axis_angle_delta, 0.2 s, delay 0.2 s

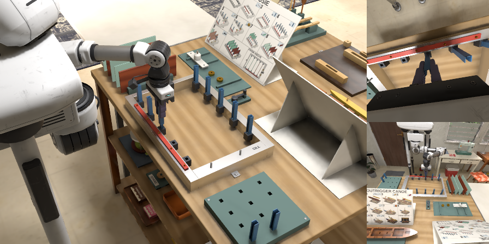R 558 143 114, 0 0 -100, 1 100 0, 13. Base. Camera 87 -824 992, 38 66 -65, 86 -50 0

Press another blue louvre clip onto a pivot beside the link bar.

position: 0.0 0.0 -1.0; gripper: 0.0
base: 0.0 0.0 0.0
